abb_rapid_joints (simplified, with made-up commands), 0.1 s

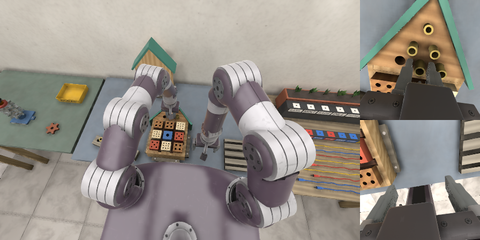R joints -24 28 47 108 0 -3 24, 299 -82 977, 0 0 -100, 0 -100 0, 94. L joints -10 65 22 68 -1 26 11, 506 116 913, 0 1 -100, 0 -100 -1, 29. Torso joints 903. Base. Camera 9 7 1761, 49 5 -87, 11 -99 0
T_ROB_R: MoveAbsJ [-24.2,27.9,47.1,107.6,0.1,-2.8,24.2], v10, fine, tool0;
T_ROB_R: g_MoveTo 93.5;
T_ROB_L: MoveAbsJ [-9.7,64.6,22.3,67.7,-1.4,25.6,10.8], v10, fine, tool0;
T_ROB_L: g_MoveTo 28.6;
Set_torso [902.6];
Set_base [0.0,0.0,0.0];

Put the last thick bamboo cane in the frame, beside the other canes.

T_ROB_R: MoveAbsJ [-24.3,27.9,47.2,107.6,0.1,-2.8,24.3], v10, fine, tool0;
T_ROB_L: MoveAbsJ [-9.5,60.5,22.9,70.8,-1.4,26.2,10.6], v200, fine, tool0;
Set_base [0.0,0.1,0.0];
